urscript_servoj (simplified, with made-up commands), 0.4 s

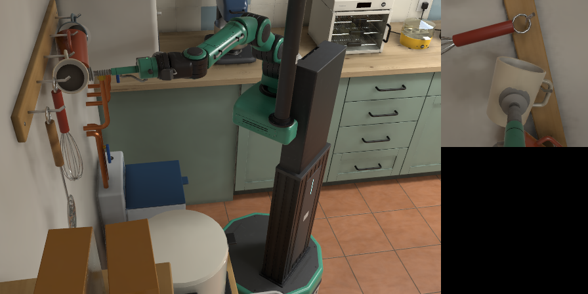R joints -93 44 -8 56 86 -41 15, 192 762 867, 61 79 1, 13 -11 99, 0. Torso joints 818. Camera -643 1402 1419, 44 -66 -61, -82 -58 3
servoj([-1.6236, 0.7760, -0.1354, 0.9851, 1.4975, -0.7142, 0.2606])
rq_move(255)
set_torso([0.818])

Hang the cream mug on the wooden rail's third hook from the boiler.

servoj([-1.6170, 0.7779, -0.1275, 0.9917, 1.4719, -0.7118, 0.2895])
